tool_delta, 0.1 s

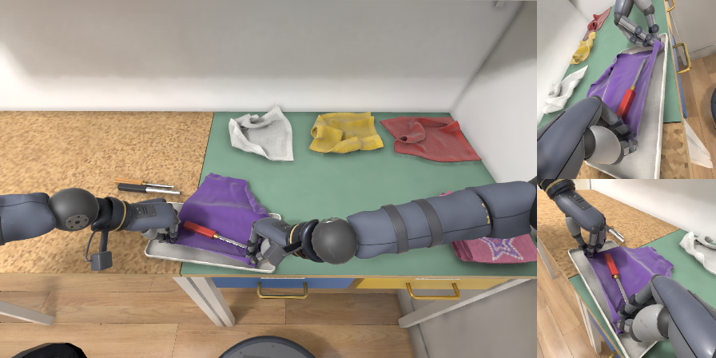R -35 557 220, -40 88 -23, -49 0 87, 0, tips 14 40 125, 21 50 125, 4 48 126, -13 47 122, -28 49 109. L -233 572 270, -1 100 2, -88 0 -48, 0, tips 14 -39 125, 19 -52 126, 4 -46 125, -13 -48 121, -28 -49 109. Base. Head 5 52. Camera 1400, 0 79 62, 100 0 0

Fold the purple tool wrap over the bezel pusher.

R501498499500500500501t504523491i499489495m501493496r500501500l500500500 L505504496t503478491i501515494m501505497r500500500l500500500 B500500500
